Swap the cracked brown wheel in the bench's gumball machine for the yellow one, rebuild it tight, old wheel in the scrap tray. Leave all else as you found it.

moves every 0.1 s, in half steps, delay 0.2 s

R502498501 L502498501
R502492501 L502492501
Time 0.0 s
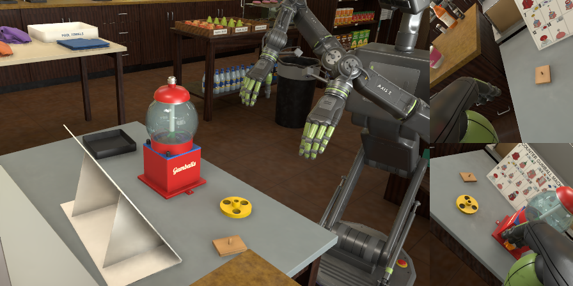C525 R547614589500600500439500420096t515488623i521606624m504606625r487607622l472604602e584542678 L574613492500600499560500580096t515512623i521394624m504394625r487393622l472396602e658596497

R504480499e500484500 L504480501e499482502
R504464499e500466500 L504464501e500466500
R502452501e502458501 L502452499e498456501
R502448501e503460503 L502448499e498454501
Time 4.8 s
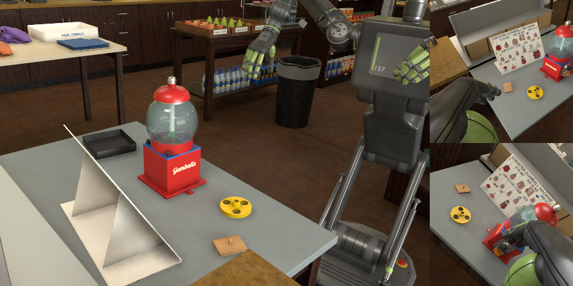C525 R547589588500600500439500420096t515488623i521606624m504606625r487607622l472604602e583517678 L630560493478589541588500548096t515512623i521394624m504394625r487393622l472396602e730551481

L509496505
hold
hold
hold
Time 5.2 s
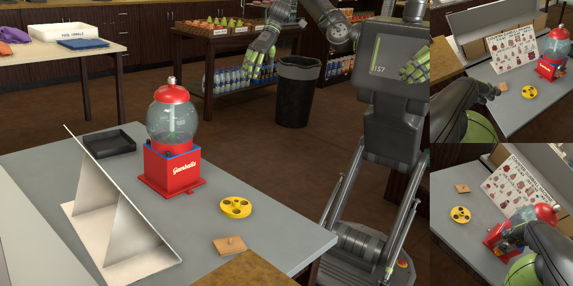C525 R547589589500600500439500420096t515488623i521606624m504606625r487607622l472604602e584518678 L633560495477587544589500546096t515512623i521394624m504394625r487393622l472396602e735551482

hold
hold
hold
L504496501
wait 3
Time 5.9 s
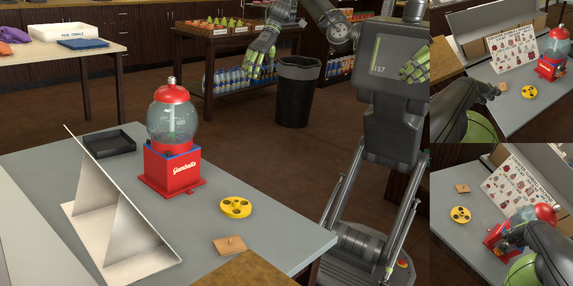C525 R547590589500600500439500420096t515488623i521606624m504606625r487607622l472604602e584518678 L633560495477587544589500546096t515512623i521394624m504394625r487393622l472396602e735551482

R500474500
R500446500
R500424500
R502416501
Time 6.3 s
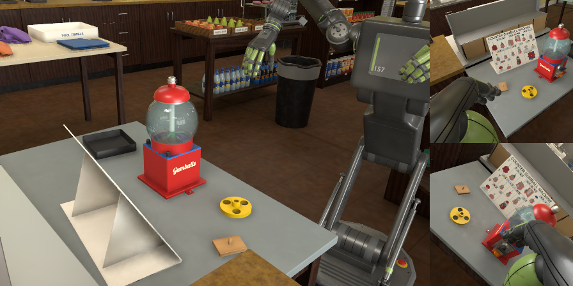C525 R547586588500600500439500420096t515488623i521606624m504606625r487607622l472604602e584517678 L633560495477587544589500546096t515512623i521394624m504394625r487393622l472396602e735551482

R502424501
R502444499
R500470500
R500490500
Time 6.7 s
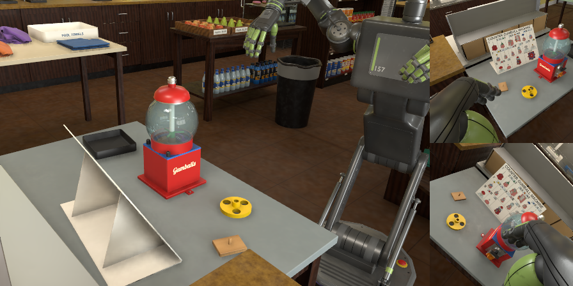C525 R547570589500600500440500420096t515488623i521606624m504606625r487607622l472604602e587517680 L634560495477587544589500546096t515512623i521394624m504394625r487393622l472396602e735551482

hold
R502500501
hold
hold
R499500502498502499500
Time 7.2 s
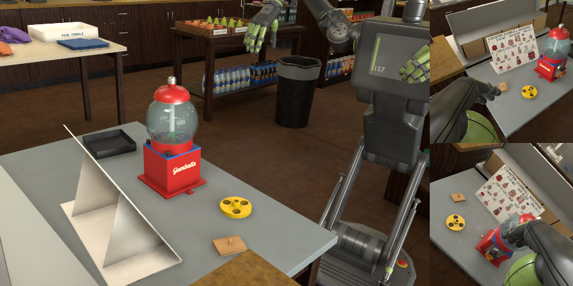C525 R547568588501600500440500420096t515488623i521606624m504606625r487607622l472604602e587517680 L634560495477587544589500546096t515512623i521394624m504394625r487393622l472396602e735551482

R497500503495502497500e491522512
R495502505491500494500e483540518
R493504504489500493500e476550519
R494506500488500491500e471560517
R495508495489498489500e462570511
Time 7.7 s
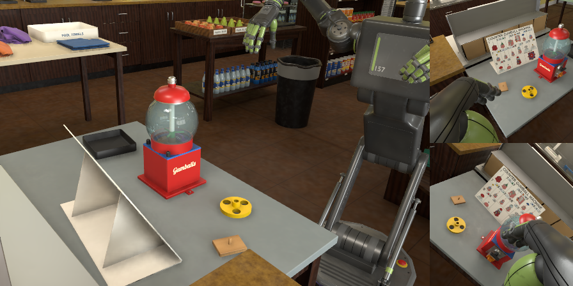C525 R546568589503600496439499421096t515488623i521606624m504606625r487607622l472604602e586522682 L634560495477587544589500546096t515512623i521394624m504394625r487393622l472396602e735551482

R495510486489496489500e455578505
R500510477489494489500e450580495
R504510468490490489500e443578481
R508508456492486492500e438574467
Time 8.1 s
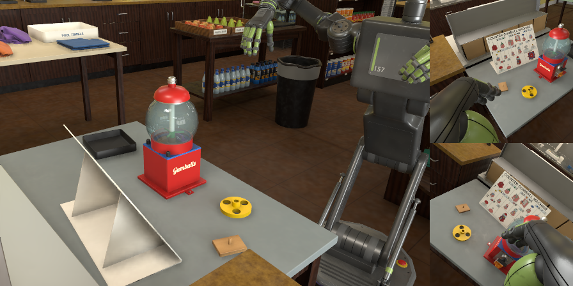C525 R545570587511599487440496420096t515488623i521606624m504606625r487607622l472604602e578537685 L634560495477587544589500546096t515512623i521394624m504394625r487393622l472396602e735551482

R514504448495482495500e436566454
R520498441497480495500e433558441
R523492438500480500500
R527486437503480505500
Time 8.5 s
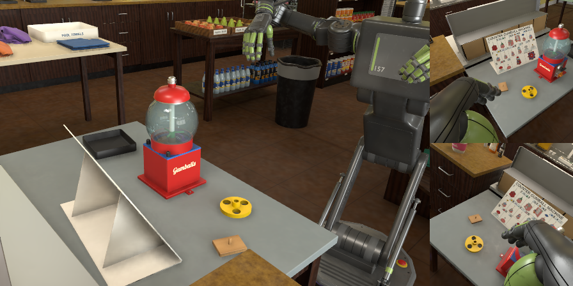C525 R547572578519597483448495415096t515488623i521606624m504606625r487607622l472604602e565553678 L633560495477587544589500546096t515512623i521394624m504394625r487393622l472396602e735551482

R531480438504478507500e448510418 Le499500502
R534476441507480512500e460492419
R535470445508482515500e464482420
R533470453508484517500e472476426
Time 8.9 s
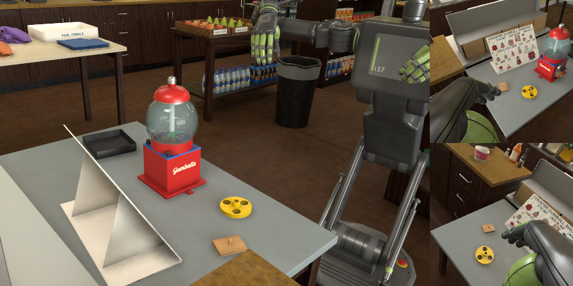C525 R551570566521597487460496408096t515488623i521606624m504606625r487607622l472604602e552560661 L633560495477587544589500547096t515512623i521394624m504394625r487393622l472396602e735551482

R529472462506488516500e482472437
R525474469507490514500e487470447
R523478477507492514500e491474456
R517482484503494511500e495480464
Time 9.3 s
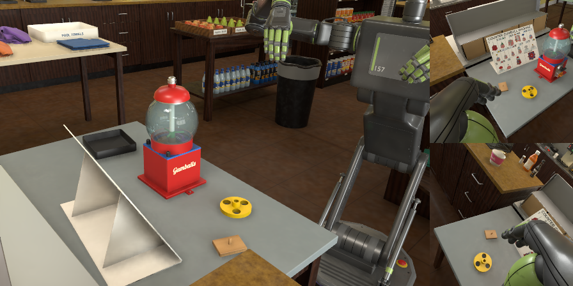C525 R558564554509600496474498403096t515488623i521606624m504606625r487607622l472604602e546554645 L633560495477587544589500546096t515512623i521394624m504394625r487393622l472396602e735551482

R511488490502496507500e497488479
R505492495e499492487
Re501496498
R501498502
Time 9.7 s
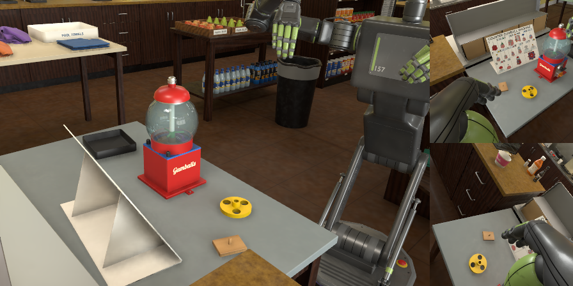C525 R561560550501600500479500402096t515488623i521606624m504606625r487607622l472604602e544550638 L634560495477587544589500546096t515512623i521394624m504394625r487393622l472396602e736551482

hold
hold
hold
hold
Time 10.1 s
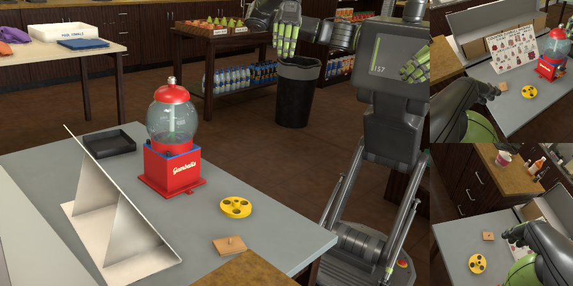C525 R562560550501600500479500402096t515488623i521606624m504606625r487607622l472604602e544549637 L634560495477587544589500546096t515512623i521394624m504394625r487393622l472396602e736551482

R503496503
L501498502
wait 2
E501500
E516505
E545515
E578526
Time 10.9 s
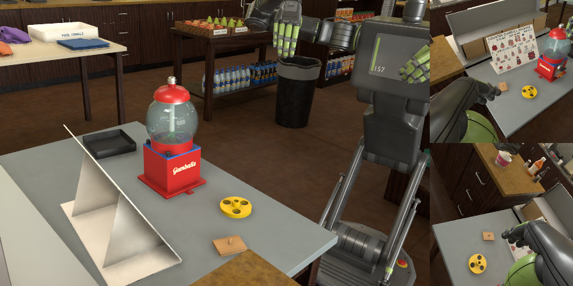C525 R562560550501600500479500402096t515488623i521606624m504606625r487607622l472604602e544549637 L634560495477587544589500546096t515512623i521394624m504394625r487393622l472396602e735551482

E604534
E613537
E602533
E574524
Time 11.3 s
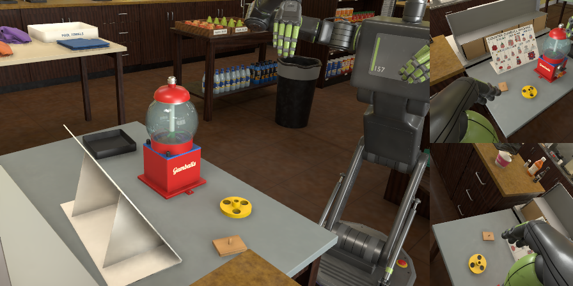C525 R562560550501600500479500402096t515488623i521606624m504606625r487607622l472604602e544549637 L633560495477587544589500546096t515512623i521394624m504394625r487393622l472396602e735551482

hold
hold
hold
hold
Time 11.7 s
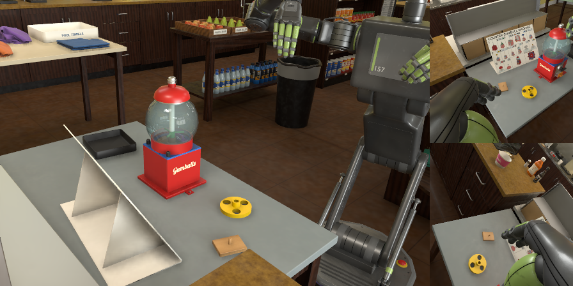C525 R562560550501600500479500402096t515488623i521606624m504606625r487607622l472604602e544549637 L634560495477587544589500546096t515512623i521394624m504394625r487393622l472396602e735551482

hold
L501498502501500502500
hold
B501498500
B505492500
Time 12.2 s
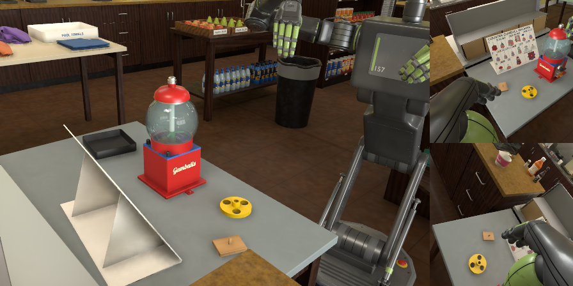C525 R562560550501600500479500402096t515488623i521606624m504606625r487607622l472604602e544549637 L633560495477587544589500546096t515512623i521394624m504394625r487393622l472396602e736551482

B510483500
R494502502500500500500 B515474501
B520466501
R491502504 B524459500
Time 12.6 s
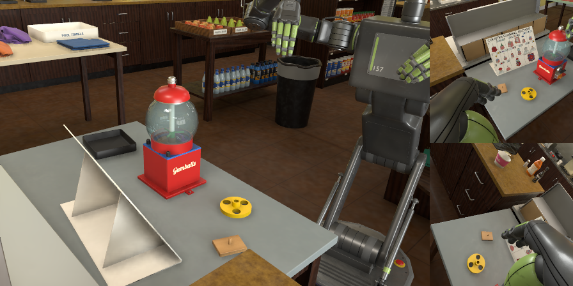C525 R559559550500600500479500402096t515488623i521606624m504606625r487607622l472604602e540549638 L631559495476586545588500547096t515512623i521394624m504394625r487393622l472396602e732551483

B527453500
B530448501
B532444501
B533442501
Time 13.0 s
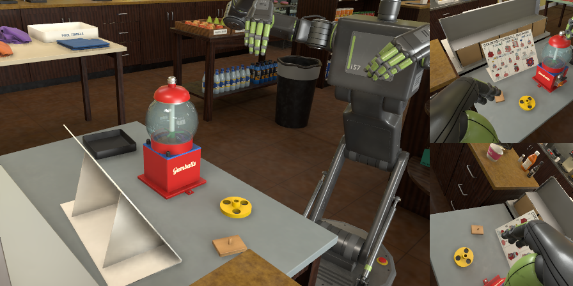C525 R541560553500600500479500402096t515488623i521606624m504606625r487607622l472604602e520549640 L613560498477587544589500547096t515512623i521394624m504394625r487393622l472396602e712551485

B534442501
B534443501
B533444501
B530448501
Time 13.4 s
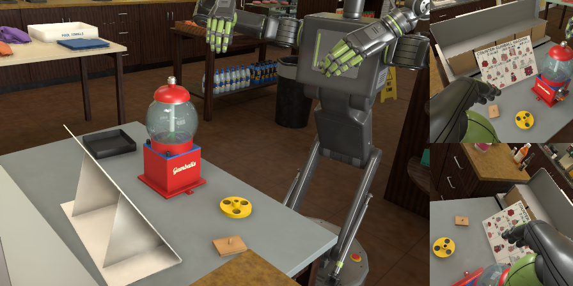C525 R509560556500600500479500402096t515488623i521606624m504606625r487607622l472604602e492549643 L581560502477587544588500547096t515512623i521394624m504394625r487393622l472396602e684551489

B527453501
B524459500
B520465500
B516473500
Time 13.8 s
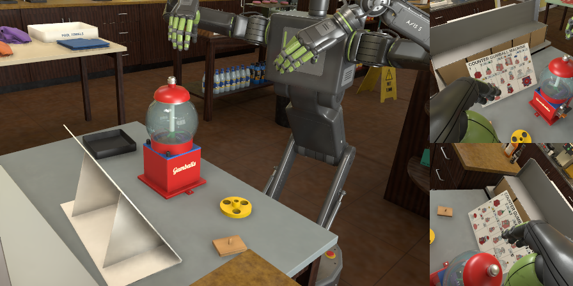C525 R485560559501600500479500402096t515488623i521606624m504606625r487607622l472604602e465549646 L557560504477587544588500547096t515512623i521394624m504394625r487393622l472396602e658551493

B511481501
B506490500
hold
hold
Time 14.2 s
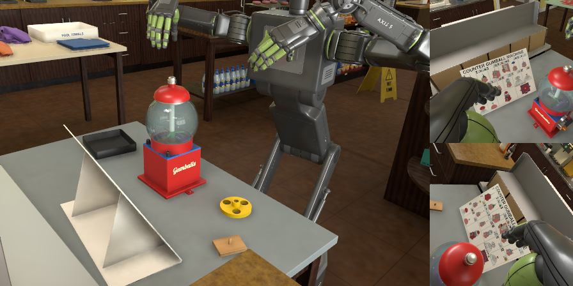C525 R468560561501600500480500402096t515488623i521606624m504606625r487607622l472604602e450549648 L540560506477587544588500547096t515512623i521394624m504394625r487393622l472396602e644551495

hold
hold
hold
hold
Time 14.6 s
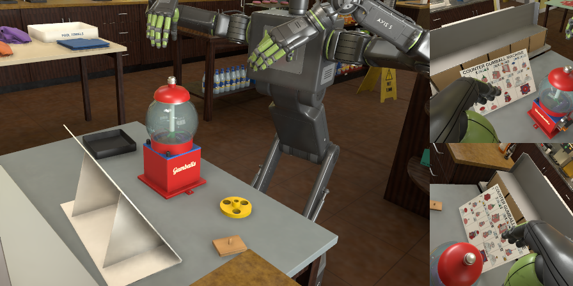C525 R469559561500600500480500402096t515488623i521606624m504606625r487607622l472604602e450549648 L541559506476586544588500547096t515512623i521394624m504394625r487393622l472396602e643551495

hold
hold
hold
hold
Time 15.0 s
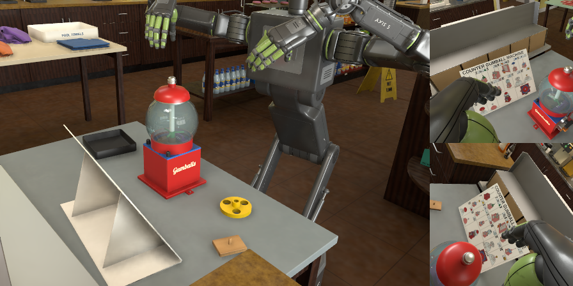C525 R468560561501600500479500402096t515488623i521606624m504606625r487607622l472604602e450549648 L540560506477587544588500547096t515512623i521394624m504394625r487393622l472396602e642551494

hold
Ri501500500r500492501l500499501
Ri502500500m501500500r500462496l502480507
Rm502500500r502437471l505448498
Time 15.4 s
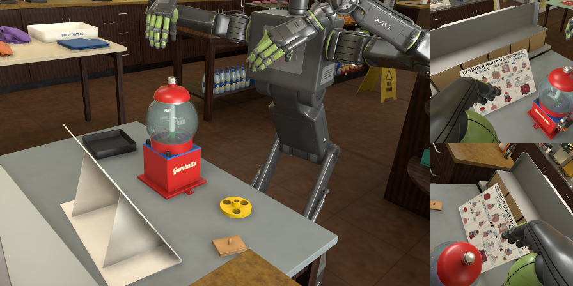C525 R468560561500600500479500402096t515488623i521606624m504606625r487607622l472604602e450549648 L540560506476587544588500547096t515512623i521394624m504394625r487393622l472396602e642551494

Ri502500500m502500500r502446450l507437471
Rr502472451l505458452
Rr501495472
Rl500500482
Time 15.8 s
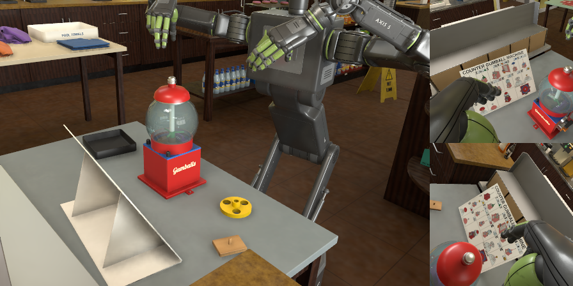C525 R468560561500600500479500402096t515488623i523605624m506606625r489545595l477553600e450549648 L540560506476587544588500547096t515512623i521394624m504394625r487393622l472396602e642551494

Rr500501497
R503500500500506500500t500511501i500485501m500488500r500500498l501500498
R504502499500516500500t500512501
R506508498500534500500t500513501i500487500m500488500
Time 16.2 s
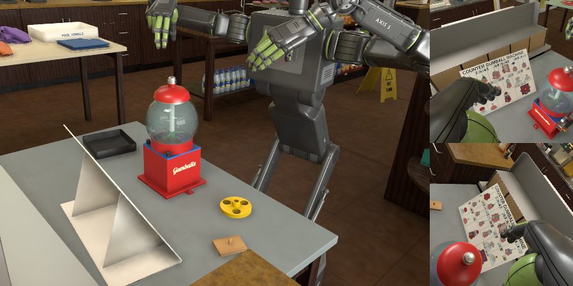C525 R468560561501600500479500402096t515488623i524605624m506606625r490540567l478539561e450549648 L540560506476587544588500547096t515512623i521394624m504394625r487393622l472396602e642551494

R506512495500554500500t500512500i500490500m500488500
R510516493501570502500t500513500i500488500m500488500
R511520492503582500500t500512500i500488500m500488500
R510520490502586499500t500511500i500489500m500488500e507456432
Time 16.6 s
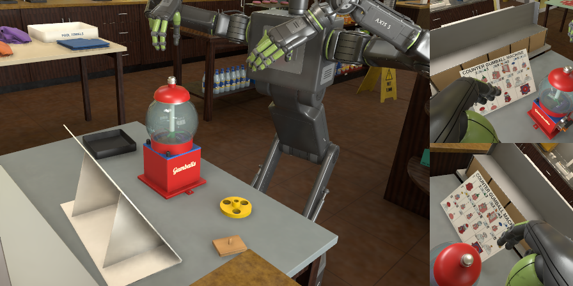C525 R469562560501600500449500414068t515505624i524586626m506589625r490540566l479539560e450548645 L540560506477587544588500547096t515512623i521394624m504394625r487393622l472396602e642551494

R510520490500588500500t500510500i500495500m500489500e518432437
R510520490501590502500i500496500m500495500e529414438
R510520493501588502500t500502500i500498500m500496500e538414437
R510520493500588500500t500499500m500499500e548418437
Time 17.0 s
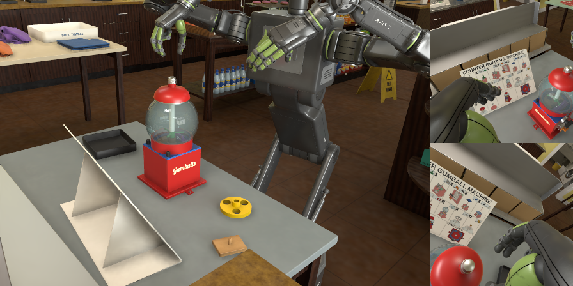C525 R471567557500600500408500462041t515518624i524574626m506574625r490540566l479539560e451538632 L540560506477587544588500547096t515512623i521394624m504394625r487393622l472396602e642551494

R508520491500590500500t501510498i499494499m500493498r500500499l500500498e555420436
R507520492500590500500t500501500i500499500m500499500r501500500l500500499e562426436
R507518492500588500500t500501500i500501500r500500501e567434440
R505516494500580500500r500500501l500500501e559454446
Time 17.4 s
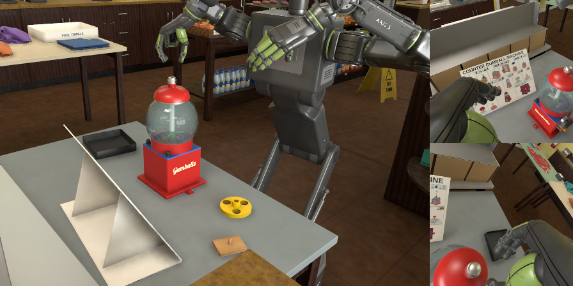C525 R473571555500600500402500519036t515521624i524572625m506572625r490540566l479539560e461520618 L540560506476587544588500547096t515512623i521394624m504394625r487393622l472396602e642551494

R504514495500566500500e545472454
R503510498500548500500m500501500e530486467
R502506499500532500500e516496478
R501504502500516500500
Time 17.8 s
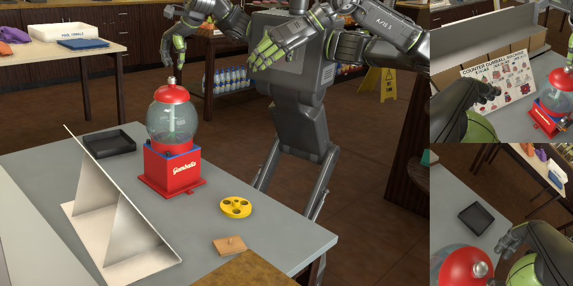C525 R474576553500600500432499574035t515522624i524572625m506572625r490540566l479539560e474509607 L540560506476586544588500547096t515512623i521394624m504394625r487393622l472396602e642551494

R500500503500506500500
hold
hold
hold
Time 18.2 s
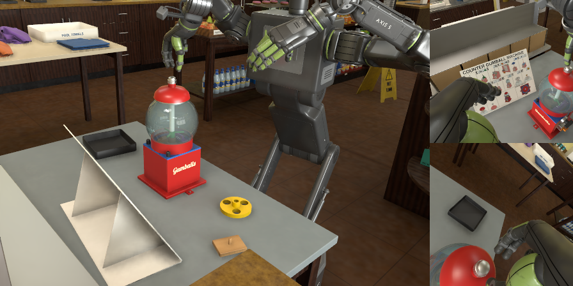C525 R474577552499600501441499581036t515522624i524572625m506572625r490540566l479539560e476509603 L540560506476586544588500547096t515512623i521394624m504394625r487393622l472396602e642551494

hold
hold
R498500504
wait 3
R500506503500518500500
R496516501500536500500
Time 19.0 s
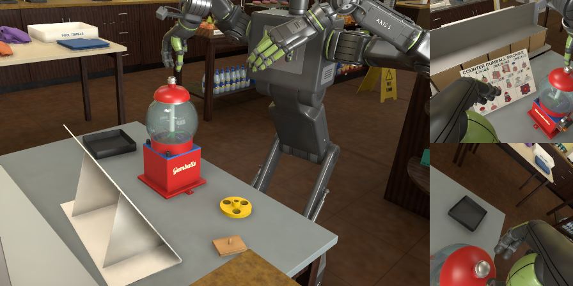C525 R474577552499600501441499581036t515522624i524572625m506572625r490540566l479539560e475509604 L540560506476586544588500547096t515512623i521394624m504394625r487393622l472396602e642551494

R494526499500542500500
R494532499499538498500e497516480
R497536502499524498500e502508483
R499534506498508501500e505504486
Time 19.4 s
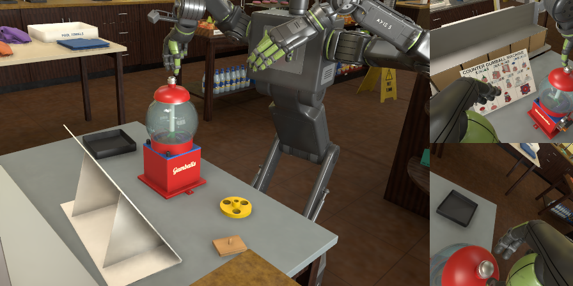C525 R474580552500600501459499591036t515522624i524572625m506572625r490540566l479539560e475511600 L540560506476586544588500547096t515512623i521394624m504394625r487393622l472396602e642551494

R501520504e504504492 L501498504
hold
R500498503
hold
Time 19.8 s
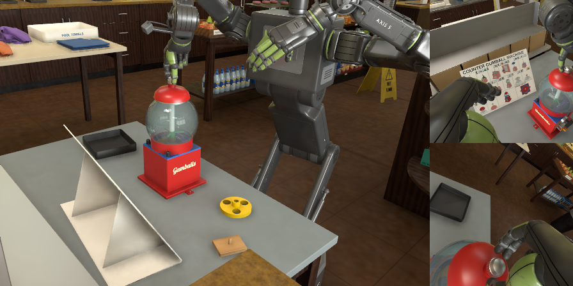C525 R473587552499600500469500595036t515522624i524572625m506572625r490540566l479539560e476512598 L540560506476586544588500547096t515512623i521394624m504394625r487393622l472396602e642551494

Rt500506500i500494500m500494500
Rt500504500i500495500m500496500
Rt500510498i500495499m500495498r500500499l500500499
Rt500503500i500496500m500496500r500500499l501500500
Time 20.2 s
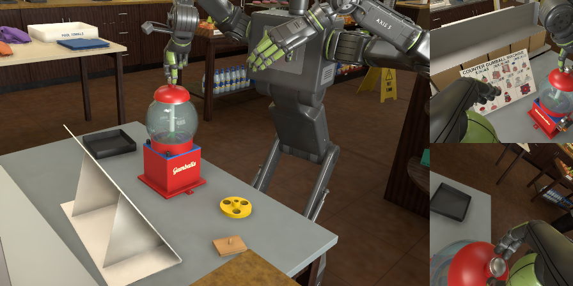C525 R473587552500600500469500595034t515523624i524571625m506571625r490540566l479539560e476513598 L540560506476586544588500547096t515512623i521394624m504394625r487393622l472396602e642551494

Rt500498500i500496500m500496500r500501500
Rr500500501
Ri500495500m500496500
Rt500509498i499496499m500497499r500500499l500500499
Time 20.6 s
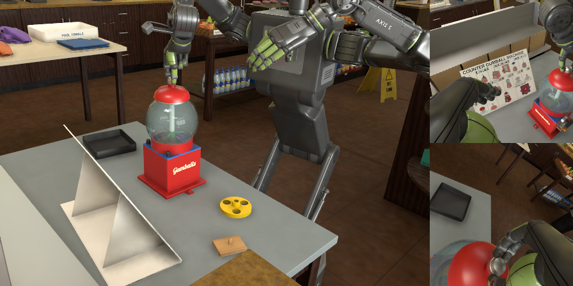C525 R473587552500600500469500595024t515527624i524565625m506565625r490540566l479539559e476513598 L540560506476586544588500547096t515512623i521394624m504394625r487393622l472396602e642551494

Rt502523494i499491497m500492496r500500497l500500498
Rt503530490i498487495m500489495l500500497
Rt502523492i498490496m500492496r500500497
Rt502521493i498489496r500500497l501501497
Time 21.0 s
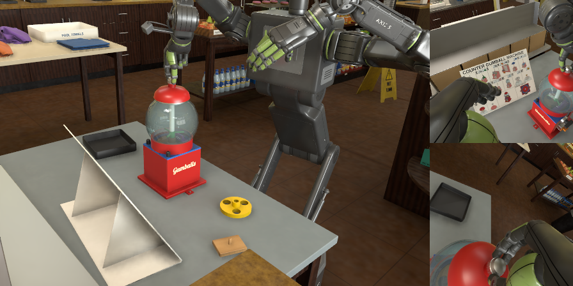C525 R473587552500600500469500595018t515529624i524562625m506561624r490540565l479539558e476513598 L540560506476586544588500547096t515512623i521394624m504394625r487393622l472396602e642551494

Rr500500497
Rr500500497l501501498
Rt503521493r500500497l500500498
Rt503526490i498487495m499490496l500500498
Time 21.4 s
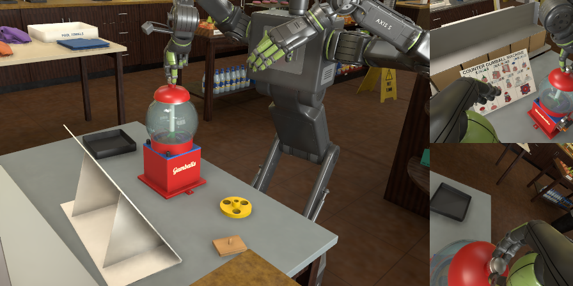C525 R473587552500600500469500595018t515529624i524562625m506561624r490540561l479540555e476513598 L540560506476586544588500547096t515512623i521394624m504394625r487393622l472396602e642551494

R501498504500494500500t503524491m499491496r500501497l500500498
R501498504500486500500t503523492i498488496l500501498
R501498504500474500500t503526490i497487495m500490496
R499498506500460500500t503529488i497485494m500489495r499501499
R499498506499430498500t502530487i497484494m500489495l500501499
